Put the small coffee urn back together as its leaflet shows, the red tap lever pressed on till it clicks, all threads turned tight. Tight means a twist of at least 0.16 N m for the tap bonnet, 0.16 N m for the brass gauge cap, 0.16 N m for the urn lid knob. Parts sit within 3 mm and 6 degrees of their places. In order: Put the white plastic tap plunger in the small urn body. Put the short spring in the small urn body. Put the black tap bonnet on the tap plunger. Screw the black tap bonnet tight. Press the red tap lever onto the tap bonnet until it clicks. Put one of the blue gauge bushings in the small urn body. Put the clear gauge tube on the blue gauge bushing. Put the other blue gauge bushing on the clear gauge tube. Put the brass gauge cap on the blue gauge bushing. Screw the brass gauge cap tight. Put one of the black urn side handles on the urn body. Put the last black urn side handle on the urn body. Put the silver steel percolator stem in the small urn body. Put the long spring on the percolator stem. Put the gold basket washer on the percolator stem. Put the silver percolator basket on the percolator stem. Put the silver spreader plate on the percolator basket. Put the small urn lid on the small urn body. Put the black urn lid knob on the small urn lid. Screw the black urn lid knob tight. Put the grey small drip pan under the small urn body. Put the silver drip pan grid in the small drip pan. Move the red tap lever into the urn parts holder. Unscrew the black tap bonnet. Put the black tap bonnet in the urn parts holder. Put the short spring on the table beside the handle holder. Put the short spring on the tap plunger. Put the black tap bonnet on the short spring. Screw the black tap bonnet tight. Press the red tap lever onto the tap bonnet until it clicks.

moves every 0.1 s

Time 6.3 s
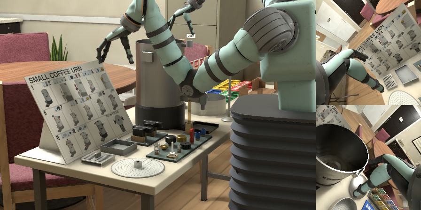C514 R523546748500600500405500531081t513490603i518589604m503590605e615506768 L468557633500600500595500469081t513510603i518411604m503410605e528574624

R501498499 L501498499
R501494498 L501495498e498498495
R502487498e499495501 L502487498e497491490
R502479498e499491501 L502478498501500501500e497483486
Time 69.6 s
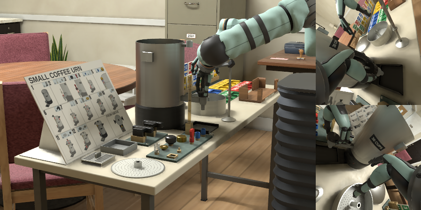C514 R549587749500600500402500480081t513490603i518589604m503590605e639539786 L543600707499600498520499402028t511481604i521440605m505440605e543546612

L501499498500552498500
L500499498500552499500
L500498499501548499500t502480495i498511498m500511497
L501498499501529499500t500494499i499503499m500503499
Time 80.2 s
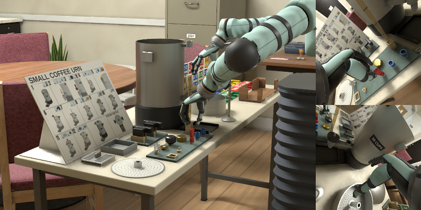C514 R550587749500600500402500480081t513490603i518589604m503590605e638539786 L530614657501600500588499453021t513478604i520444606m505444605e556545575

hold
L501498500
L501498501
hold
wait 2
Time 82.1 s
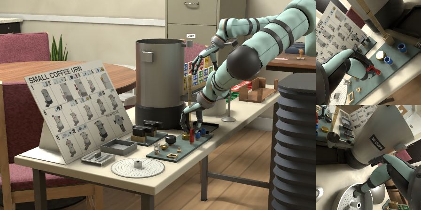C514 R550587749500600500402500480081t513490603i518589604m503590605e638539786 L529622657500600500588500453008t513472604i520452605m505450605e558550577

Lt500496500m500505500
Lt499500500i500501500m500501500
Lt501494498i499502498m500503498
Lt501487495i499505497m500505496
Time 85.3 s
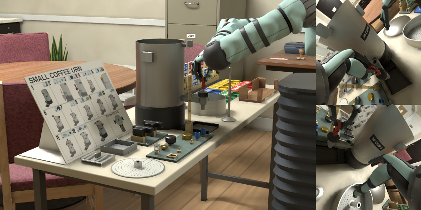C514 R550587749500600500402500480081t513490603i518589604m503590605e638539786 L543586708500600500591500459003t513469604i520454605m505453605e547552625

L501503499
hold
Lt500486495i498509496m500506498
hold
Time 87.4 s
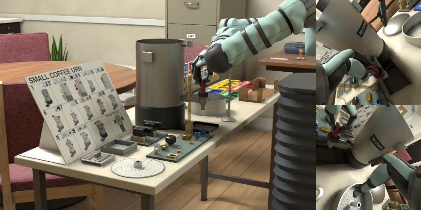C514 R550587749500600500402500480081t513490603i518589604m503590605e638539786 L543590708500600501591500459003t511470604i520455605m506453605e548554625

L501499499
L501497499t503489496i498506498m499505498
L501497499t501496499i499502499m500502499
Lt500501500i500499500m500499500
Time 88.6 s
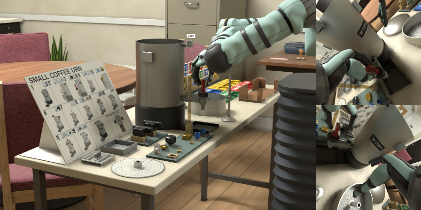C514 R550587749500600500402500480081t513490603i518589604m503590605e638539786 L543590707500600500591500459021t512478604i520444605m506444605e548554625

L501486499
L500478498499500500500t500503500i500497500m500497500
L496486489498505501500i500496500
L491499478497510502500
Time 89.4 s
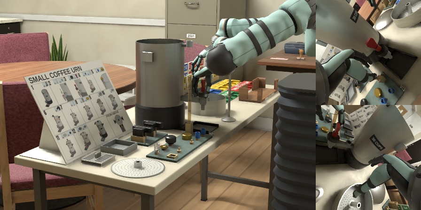C514 R550587749500600500402500480081t513490603i518589604m503590605e638539786 L540600691493599493575501434027t512480604i520440605m506441605e547552606

L506545472496516504500e510505470
L507543474496515503500e510504475
L506536478497513502500e508503482
L504526484498509502500e505503488
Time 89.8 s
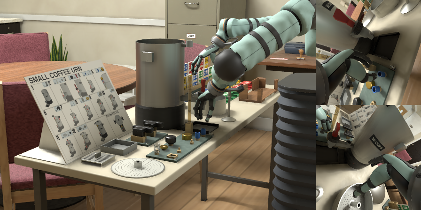C514 R550587749500600500402500480081t513490603i518589604m503590605e638539786 L542618680486599490559500419027t512480604i520440605m506441605e551554595

L502513492499504501500
L501502498500501500500
hold
hold
hold
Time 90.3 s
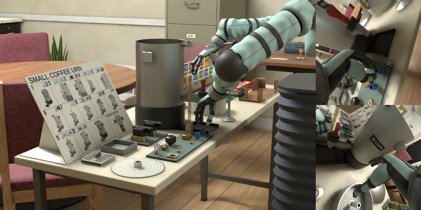C514 R550587749500600500402500480081t513490603i518589604m503590605e638540786 L542620679486598490557500418027t512480604i520440605m506441605e552555593

L501499499
L501503499
L500509499
L500512499501501500500
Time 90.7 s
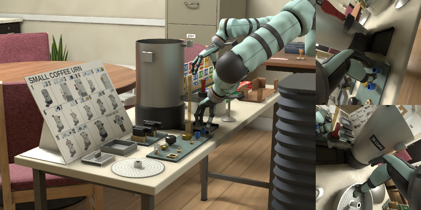C514 R550587749500600500402500480081t513490603i518589604m503590605e638540786 L542623679486598490557500418027t512480604i520440605m506441605e552556593

L501513499
L501509500
hold
hold
Lt501498500i500501500m500503500
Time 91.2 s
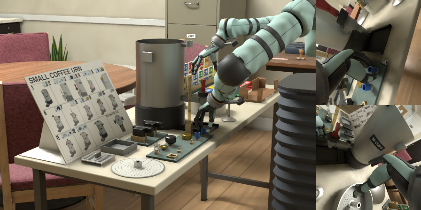C514 R550587749500600500402500480081t513490603i518589604m503590605e638540786 L542627679486599491556500417027t512480604i520440605m506441605e554558594

Lt501495501i500503501m500505500
Lt500496500m500505500
Lt500495500i500504500m500505500
Lt500495500i500506500m500505500
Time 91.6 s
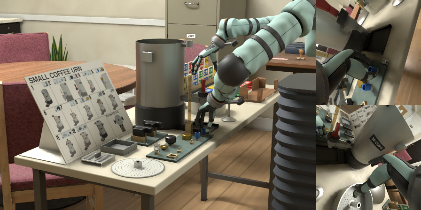C514 R550587749500600500402500480081t513490603i518589604m503590605e638540786 L542627679486599491556500417018t513476604i520444606m506447605e554558594

Li500506500m500505500
Lt500498500i500506500
L501499499t500501500i500506500m500500499
Li500506499
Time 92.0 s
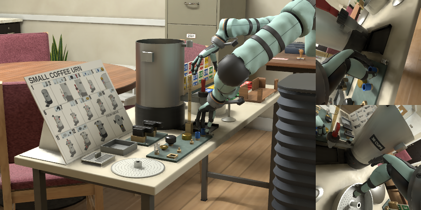C514 R550587749500600500402500480081t513490603i518589604m503590605e638540786 L542627679486599491556500417013t513475605i521450606m506448606e554558593

Lt500496499i500502499m499502499
Lt501492498i499502499m499505499
Lt501491498
Lt500493498i499503499
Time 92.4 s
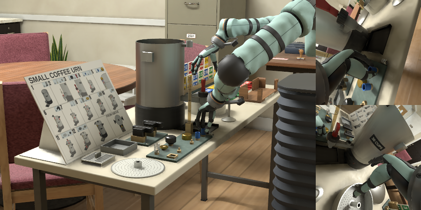C514 R550587749500600500402500480081t513490603i518589604m503590605e638540786 L542627679486599491556500417011t513473605i520450606m505449606e554558593

Lt500492498
Lt500492498i499505498m500505498
hold
hold
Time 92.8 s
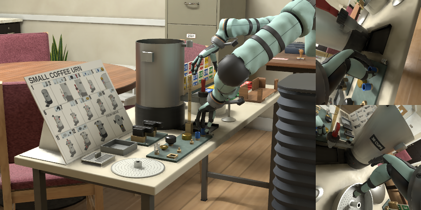C514 R550587749500600500402500480081t513490603i518589604m503590605e638540786 L542627679486599491556500417010t513473605i520451605m505450606e554558593

L500486501t501491498i499504499
L499473503500501500500
L496464510500505500500
L493459519500510500500m500505498e481473512
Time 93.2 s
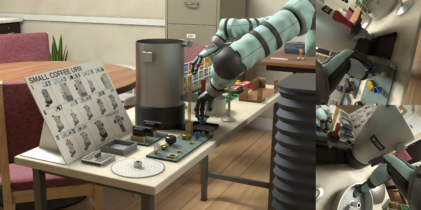C514 R550587749500600500402500480081t513490603i518589604m503590605e638540786 L540615682485599492552501414010t513473605i520451605m505450606e551553594

L491458524500512500500t500490497i499505498m500506498e479469517
L491458527500514500500t500489496
L490460529500515500500m500506497
L490464531500516500500
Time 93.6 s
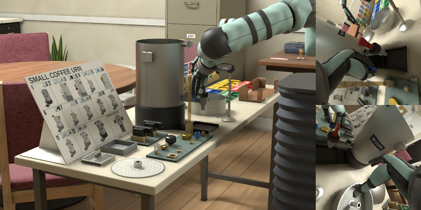C514 R550587749500600500402500480081t513490603i518589604m503590605e638539786 L535597695483598495532500405010t512473604i520451605m505450606e542540601

L490471532500517500500t501489497m500507497
L491478532500517500500
L492488532501517500500
L494497530501516500500
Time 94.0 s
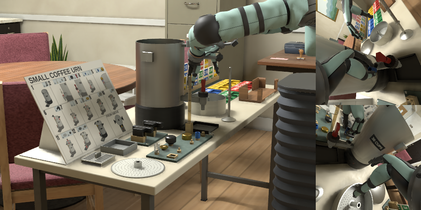C514 R550587749500600500402500480081t513490603i518589604m503590605e638539786 L531590709483599499506500400010t512473604i520452605m506450606e538532613

L496508521501511500500
L498515511500506500500
L500511503500503500500
Lt502490497m499506498
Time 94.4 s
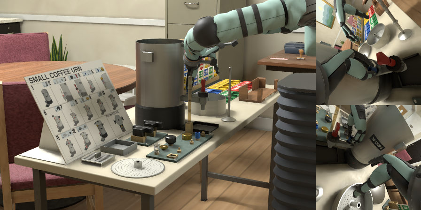C514 R550587749500600500402500480081t513490603i518589604m503590605e639539786 L530595714483599501497500400010t512473604i520452605m506450606e538533620

Lt502492498i499503499m499505498
hold
L501499500500500501500
L503500500501499507500
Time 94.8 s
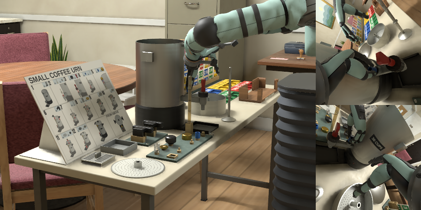C514 R550587749500600500402500480081t513490603i518589604m503590605e639539786 L530595714481598501497501400010t513473605i520451605m505450606e538534620

L504501500502499513500
L504501499504500512500
L504501499504500509500t500491497i499504499
L503502499502500505500
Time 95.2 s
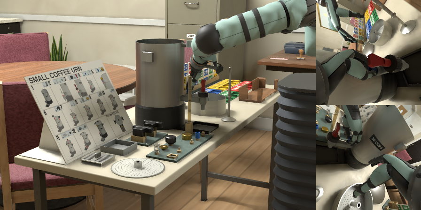C514 R550587749500600500402500480081t513490603i518589604m503590605e639539786 L531596714466594506497505400010t513473604i520451605m505450606e540539617

L501501499501500502500
L502500498
L504499498500500500500
L503500498499500498500
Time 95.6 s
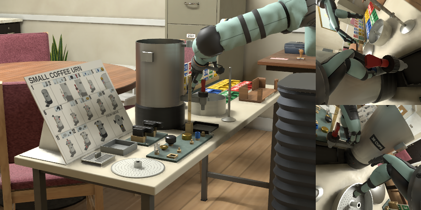C514 R550587749500600500402500480081t513490603i518589604m503590605e639539786 L532597714465594506497505400010t513473604i520451605m505450606e540540617

L500501499498500495500
L498501501496500493500
L498501501495500491500i499505498m500506498
L498501501496500492500t500493499i499504499m500505498
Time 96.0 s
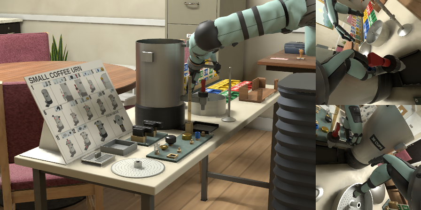C514 R550587749500600500402500480081t513490603i518589604m503590605e639539786 L531598714476597500497500400010t512473604i520451605m505450606e539536620

L499500500497500494500
Lt501491498i499503499
Lt501489497i499504499m500505498
L500501499t501488496i499504498m500506497
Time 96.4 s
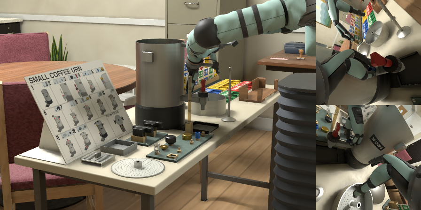C514 R550587749500600500402500480081t513490603i518589604m503590605e638539786 L531598715480598498498498400010t512473605i520452605m505450606e539535621

Li499505498
L501499499
hold
hold
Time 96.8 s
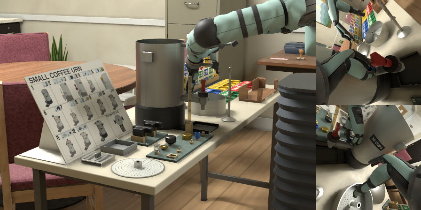C514 R550587749500600500402500480081t513490603i518589604m503590605e638539786 L531598715480598498498498400010t512473604i520452605m505450605e539535621

hold
Lt501490497i499504499m500505498
Lt500496499i500502499m500502499
Lt500501500i500499500m500499500
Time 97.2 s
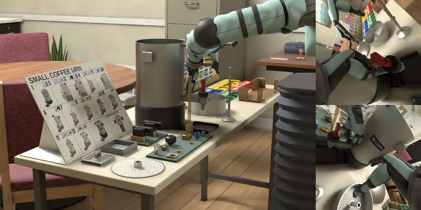C514 R550587749500600500402500480081t513490603i518589604m503590605e639539786 L531598715480598498498498400011t512474605i520451605m505449605e539535621

Lt500501500
Lt500502500i500498500m500498500
Lt500502500i500497500m500498500
Lt500504500i500494500m500495500
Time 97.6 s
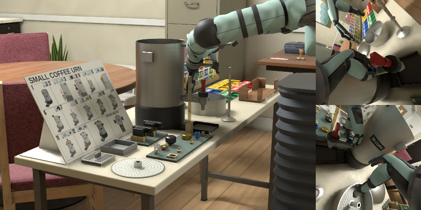C514 R550587749500600500402500480081t513490603i518589604m503590605e639539786 L531598715480598498498498400016t511476605i520449605m505447605e539535621

Lt501506500i500491500m500493500
hold
Lt501503500
hold
hold
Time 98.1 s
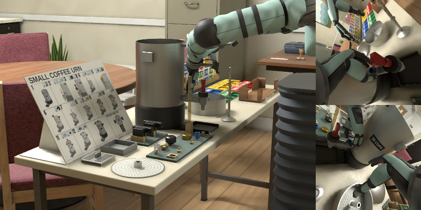C514 R550587749500600500402500480081t513490603i518589604m503590605e639539786 L531598715480598498498498400028t512481605i520441605m505440605e539535621

L501497499
R498489500498503502500 L502490498
R496477501496508505500 L504480497
R495469501494511506500 L505471487
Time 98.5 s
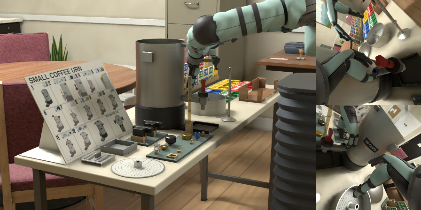C514 R548581749495600496401495488081t513490603i518589604m503590605e639538787 L532592713480598498498498400028t512481605i520441605m505440605e538532620

R493464501492513507500 L504466474500500499500
R492462500492513508500 L502465466500500497500
R492462501493513508500 L500468462500500496500
R492462501493514508500 L496472460500500493500
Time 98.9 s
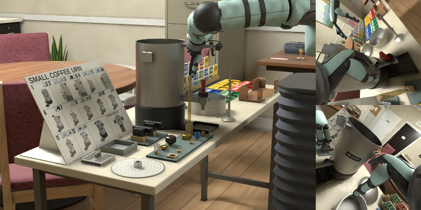C514 R544564750482597487402483509081t513490603i518589604m503590605e640535788 L532578698484599499497498400028t512481605i520441605m505440605e537522606

R492463501492514508500 L493477459500500490500
R493468501493512507500 L492485465500500489500
R494473501495509506500 L492492474501500489500
R497483501497505504500 L495496485501500493500
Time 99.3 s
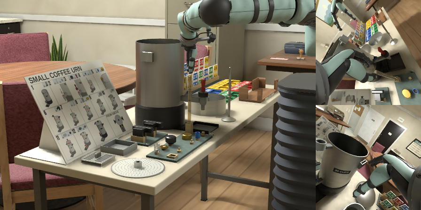C514 R540551750470594482407475527081t513490603i518589604m503590605e639532789 L529573685499600500498500400028t512481605i520441605m505440605e540516592

R500494500
hold
hold
hold
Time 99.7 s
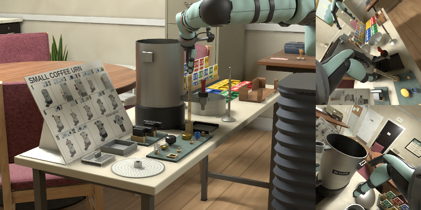C514 R540551750469593481407475528081t513490603i518589604m503590605e638532789 L529573685500600500497500400028t512481605i520441605m505440605e541516591

hold
hold
R501499499
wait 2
L501505500
L502512501
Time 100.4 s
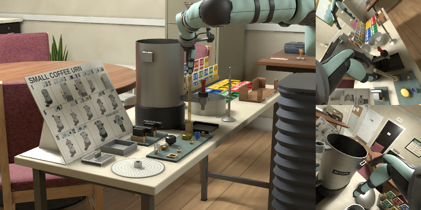C514 R540551750469593481407475528081t513490603i518589604m503590605e638532789 L529574685500600500497500400028t512481605i520441605m505440605e541516591

L502514501
L502513500
L502507499
L501501499
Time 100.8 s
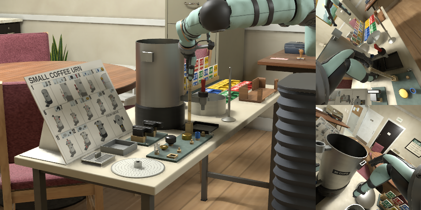C514 R540551750469593481407475528081t513490603i518589604m503590605e638532789 L529580685500600500497500400028t512481605i520441605m505440605e540519592

hold
Lt500496500i500502500m500503500
Lt500493500i500504500m500505500
Lm500505500
Lt500495500i500504501m500506500
